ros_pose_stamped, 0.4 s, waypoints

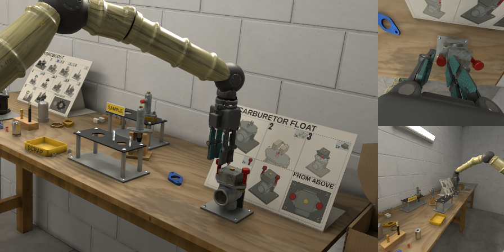R 909 -167 166, 0 0 -100, 15 -99 0, 35. Base. Camera 111 -1135 595, 55 79 -27, 83 -55 9
pose: {position: {x: 0.9087, y: -0.1665, z: 0.1663}, orientation: {x: 0.997, y: 0.077, z: 0.002, w: 0.001}}
gripper: {position: 0.0345}
base: {forward: 0.0000, left: 0.0000, turn_left: 0.000}

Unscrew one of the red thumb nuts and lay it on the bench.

pose: {position: {x: 0.9084, y: -0.1667, z: 0.1550}, orientation: {x: 0.997, y: 0.078, z: 0.003, w: 0.001}}
